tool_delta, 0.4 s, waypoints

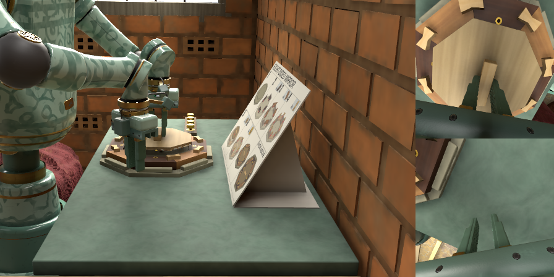R -157 390 1059, 0 100 1, 72 0 -69, 23. L -130 388 1313, 0 100 0, -100 0 -3, 20. Base. Camera 1284, 1 29 96, 100 -2 0

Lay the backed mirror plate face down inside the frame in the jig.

R499499501500500500500 L500500518502499500480 B500500500
